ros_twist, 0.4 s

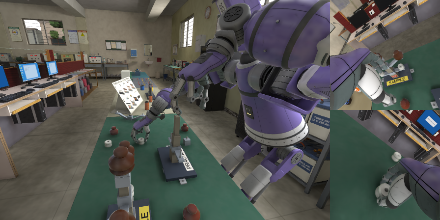R 563 -133 20, 0 0 -100, 100 0 0, 27, tips 15 25 124, 24 67 125, 6 68 125, -10 40 62. L 449 239 332, 0 0 -100, -97 -26 0, 66, tips 15 -6 124, 24 -87 125, 6 -88 125, -10 -40 66. Base. Camera 596 591 456, -20 -92 -34, -98 21 2

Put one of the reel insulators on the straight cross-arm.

right_twist: {linear: {x: 0.006, y: 0.064, z: 0.092}, angular: {x: 0.00, y: 0.00, z: 0.00}}
right_gripper: {position: 0.012}
right_thumb: {thumb_x: 0.000, thumb_y: 0.000, thumb_z: 0.000}
right_index: {index_x: 0.000, index_y: 0.000, index_z: 0.000}
right_middle: {middle_x: 0.000, middle_y: 0.000, middle_z: 0.000}
right_ring: {ring_x: 0.000, ring_y: 0.001, ring_z: -0.007}
left_twist: {linear: {x: 0.000, y: 0.000, z: 0.000}, angular: {x: 0.00, y: 0.00, z: 0.00}}
left_gripper: {position: 0.066}
left_thumb: {thumb_x: 0.000, thumb_y: 0.000, thumb_z: 0.000}
left_index: {index_x: 0.000, index_y: 0.000, index_z: 0.000}
left_middle: {middle_x: 0.000, middle_y: 0.000, middle_z: 0.000}
left_ring: {ring_x: 0.000, ring_y: 0.000, ring_z: 0.000}
cmd_vel: {linear: {x: 0.000, y: 0.000}, angular: {z: 0.000}}
